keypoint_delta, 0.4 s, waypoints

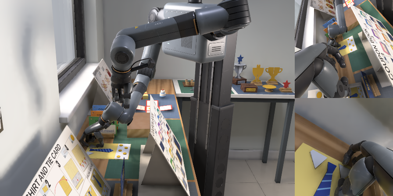R -254 716 1362, 0 100 0, -98 0 21, 20, tips 18 20 108, 26 69 108, 6 43 70, -13 40 62. L -69 384 1015, 5 98 -20, 22 -21 -95, 10, tips 17 -28 107, 26 -65 109, 6 -44 74, -13 -40 67. Base. Camera 717, 0 32 95, 100 -1 0

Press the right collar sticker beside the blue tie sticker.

R499496500505499500496499501t499500500i500505501m500501505r500500505 L500500500501499496499501504t501500500i500500500m500500500r500500500 B500500500
